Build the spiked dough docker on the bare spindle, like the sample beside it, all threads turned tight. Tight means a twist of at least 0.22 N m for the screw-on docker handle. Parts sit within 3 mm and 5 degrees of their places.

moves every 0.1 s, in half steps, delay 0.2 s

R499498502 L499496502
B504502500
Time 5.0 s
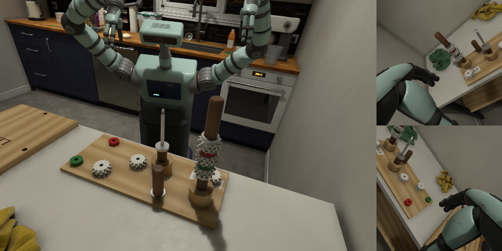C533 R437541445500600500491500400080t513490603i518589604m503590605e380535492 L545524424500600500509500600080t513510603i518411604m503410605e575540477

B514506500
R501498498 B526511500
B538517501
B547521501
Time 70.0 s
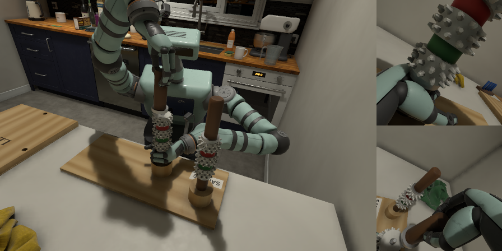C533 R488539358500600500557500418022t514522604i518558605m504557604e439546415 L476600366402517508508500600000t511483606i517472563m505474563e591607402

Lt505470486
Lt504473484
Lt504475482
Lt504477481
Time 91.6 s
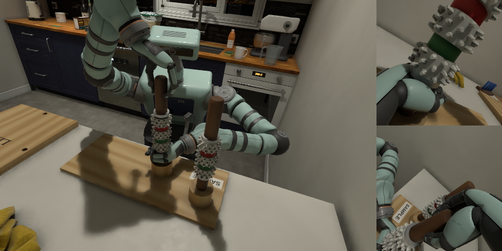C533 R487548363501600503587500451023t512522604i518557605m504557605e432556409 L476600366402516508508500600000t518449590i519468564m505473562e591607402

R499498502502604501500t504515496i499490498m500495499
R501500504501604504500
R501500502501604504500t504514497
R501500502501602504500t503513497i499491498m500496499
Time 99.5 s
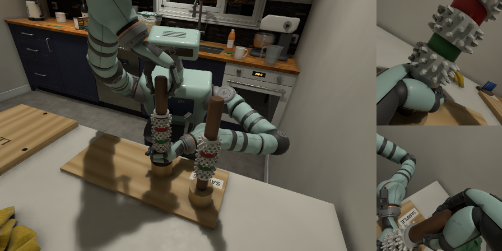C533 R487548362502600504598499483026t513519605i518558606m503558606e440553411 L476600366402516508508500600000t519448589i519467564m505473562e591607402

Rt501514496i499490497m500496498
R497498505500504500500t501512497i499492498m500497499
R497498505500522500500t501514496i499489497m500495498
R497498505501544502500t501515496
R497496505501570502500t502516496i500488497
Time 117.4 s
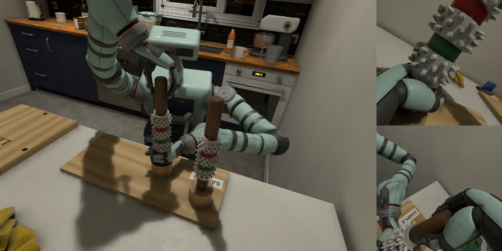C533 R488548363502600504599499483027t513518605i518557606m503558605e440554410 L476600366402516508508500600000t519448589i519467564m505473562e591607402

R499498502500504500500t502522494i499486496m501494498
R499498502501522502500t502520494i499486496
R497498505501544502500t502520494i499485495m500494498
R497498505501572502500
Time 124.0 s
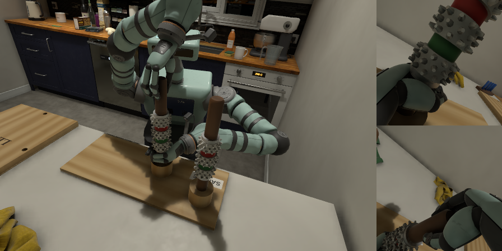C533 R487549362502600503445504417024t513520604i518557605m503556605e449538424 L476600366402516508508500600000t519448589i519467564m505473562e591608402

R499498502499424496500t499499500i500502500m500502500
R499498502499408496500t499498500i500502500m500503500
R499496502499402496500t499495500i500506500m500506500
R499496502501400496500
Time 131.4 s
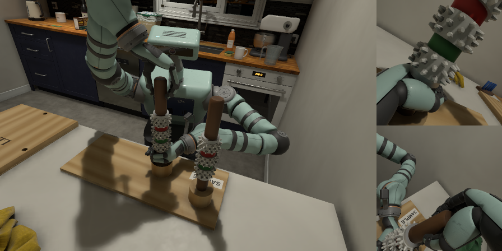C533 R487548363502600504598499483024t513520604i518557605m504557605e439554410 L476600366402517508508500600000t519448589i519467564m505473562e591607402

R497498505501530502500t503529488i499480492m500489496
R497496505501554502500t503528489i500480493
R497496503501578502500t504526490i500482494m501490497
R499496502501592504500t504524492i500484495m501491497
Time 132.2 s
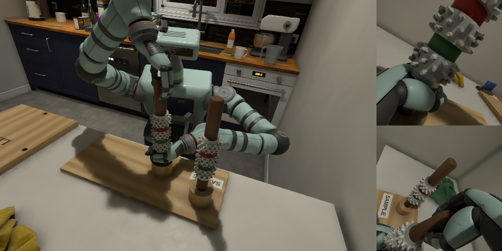C533 R487549363501600504551502414022t511521604i518556605m503556605e428553411 L476600366402517508508500600000t519448589i519467564m505473562e591607402

R501498502501596502500t505516496i499491497m500494498
R501498502501588504500t506514496i499492497
R499498504501570504500t506514497i499492498m501495498
R499496504501552502500
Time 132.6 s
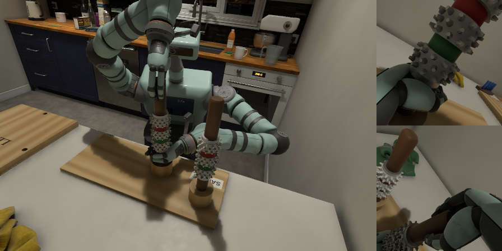C533 R487549362502600504472504404023t510521604i518556605m503556605e439541420 L476600366402517508509500600000t519448589i519467564m505473562e591607402

R497496503500540500500t507518495i499490497m500493498
R497498503498526501500t507519495
R499498504498512501500m500492497
hold
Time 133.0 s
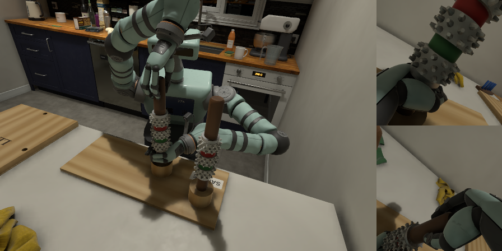C533 R487549362502600504445505416022t512521604i518554605m503557606e447538423 L476600366402517508509500600000t519448589i519467564m505473562e591607402

hold
R497498503499496498500t504513497i499494498m500494498
R497498503496492493500t501505499i500498499m500498499
R495500504491482484500t500499500i500501500m500501500
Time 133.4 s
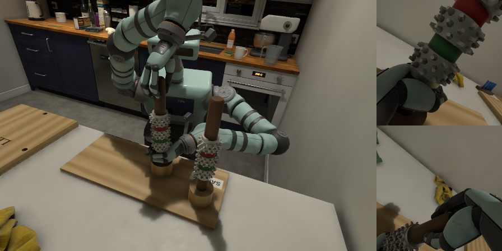C533 R487549363502600503443504418022t512521604i519554605m503557605e449538424 L476600366402517508509500600000t519448589i519467564m505473562e591607402

R494500506486472473500t500499500i500501500m500501500
R491504505483460459500t500498500i500502500m500502500
R493506504483450451500t499498500i500502500m500503500e378570456
R494506502486446446500t499495500i500506500m500506500
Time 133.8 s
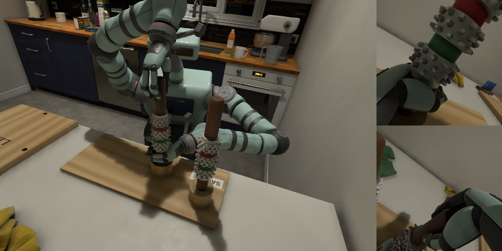C533 R487549363518598497459504409026t512519604i519556605m503559605e435539421 L476600366402517508508500600000t519448589i519467564m505473562e591607402

R496508501491446444500t500490500i499512501m500510500
R501510502498448444500t501492500
R507510504504448444500
R512510505508448445500
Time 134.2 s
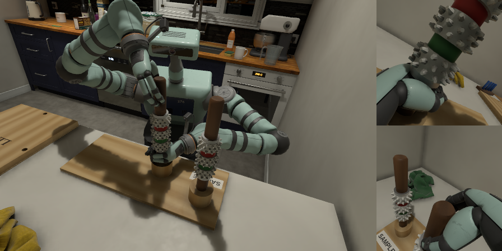C533 R487551363556583503500504400042t512512605i518565606m503567606e411556413 L476600366402517508508500600000t519448589i519467564m505473562e591607402

R517512507511450448500
R518510511515454454500
R519508515517458459500
R520506519513468469500
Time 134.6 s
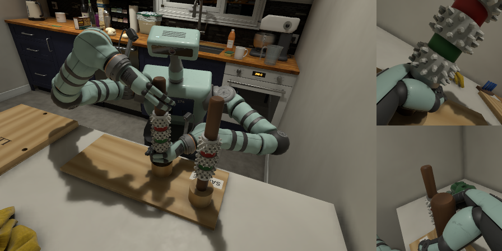C533 R491553365576555534539503408048t513509604i518569606m503570605e405577407 L476600366402517508508500600000t519448589i519467564m505473562e591607402

R518504518509480483500
R515502514506490492500
R512502511
hold
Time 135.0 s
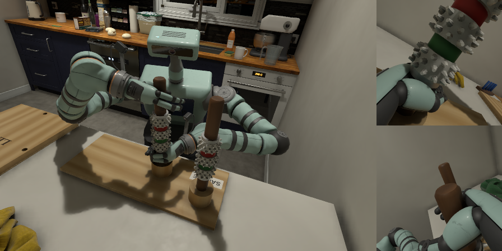C533 R495554368576536554557502418048t513509604i518569606m503570605e409588403 L476600366402517508508500600000t519448589i519467564m505473562e591607402

hold
R501498504
hold
Ri500494500m501495500
Ri500490501m500490501
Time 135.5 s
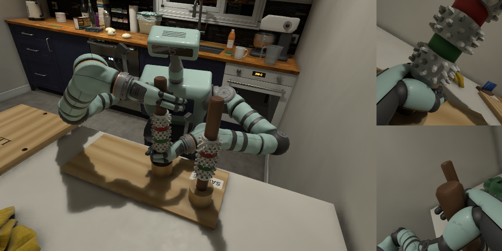C533 R496555369576535555558502418048t513509604i518569606m503570605e410589403 L476600366402517508508500600000t519448589i519467564m505473562e591608402

Ri501483497m500484495
Ri501483496m500484495
Ri500484495m501485493
Ri499485493m501486492
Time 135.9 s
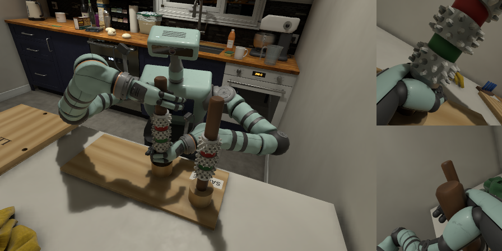C533 R496555369576535555558502418038t513509604i518558606m503560605e410589403 L476600366402516508508500600000t519448589i519467564m505473562e591608402

Ri498486492m501487491
Ri498487491m500488490
Ri498489491m501489489
Ri499493493m500490489
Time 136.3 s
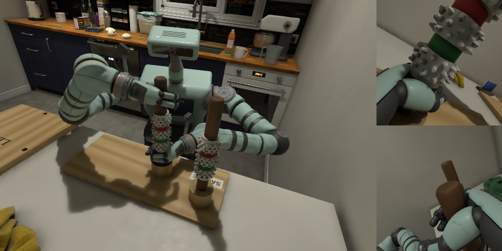C533 R496555369576535555558502418018t513509605i518538597m504541595e410589403 L476600366402516508508500600000t519448589i519467564m505473562e591608402

Ri499496494m500492488
Ri500498495m500493488
Ri500498495m500495489
Ri500498495m500498492
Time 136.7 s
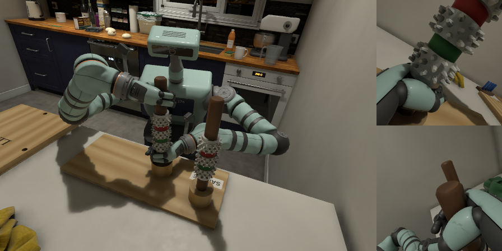C533 R496555369576535555558502418006t513509605i516527588m504528581e410589403 L476600366402516508508500600000t519448589i519467564m505473562e591608402

Ri500499495m500500494
R501498502i500499495m500501494
Ri500500495m500501493
Ri500500495m500500493
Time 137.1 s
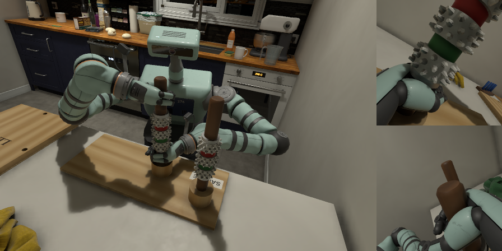C533 R496555369576535555558502418003t513509604i516525581m504524570e410590403 L476600366402516508508500600000t519448589i519467564m505473562e591608402

Ri500500495m500500493
Ri500500495
Ri500501495
R501496502i500501496
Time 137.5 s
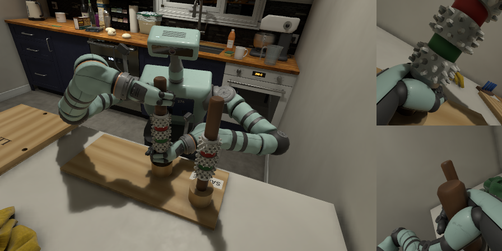C533 R496555369576535555558502418003t513509605i516525573m505524567e410590403 L476600366402517508508500600000t519448589i519467564m505473562e591608402

Ri500501496
Ri500501496
Ri500502496
Ri500502496
Rt500502500i500502496
Rt502515500i501502496
Rt502525499i501501495
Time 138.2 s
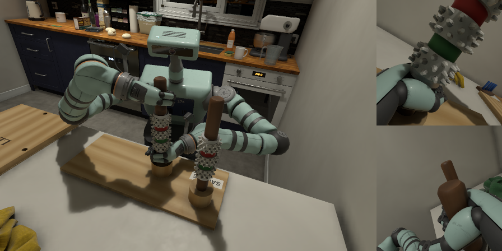C533 R496555369576535555558502418004t513509605i516527565m505524566e410590403 L476600366402517508508500600000t519448589i519467564m505473562e591607402

Rt503528495i501501495
Rt504530489i500501494
Rt501530484m501500494
Rt502527481
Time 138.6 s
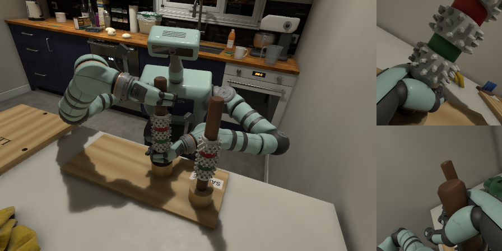C533 R496555369576535555558502418000t516531603i517528564m504525566e410590403 L476599366402517508508500600000t519448589i519467564m505473562e591607402

Rt502525479
Rt502522478
Rt501521480
Rt501520484
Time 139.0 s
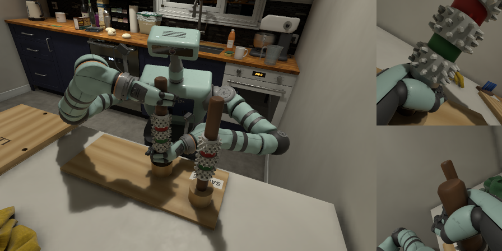C533 R496555369576534555558502418000t516548590i517529563m505525566e410590403 L476599366402517508508500600000t519448589i519467564m505473562e591607402

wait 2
R500496500497508503500
R501496498497514503500
R501496498497522503500
R503498495497530503500
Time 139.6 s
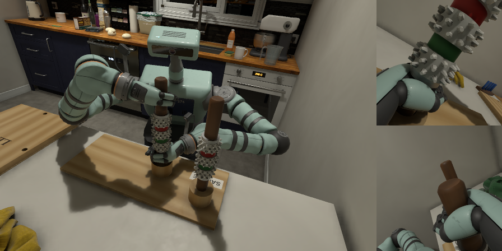C533 R497555369578534553556503417000t515549589i517530563m505525565e409590403 L476599366402517508508500600000t519448589i519467564m505473562e591607402

R502498493499538504500
R503498491499544504500
R503498489497548505500
R501498489497548505500e483466513
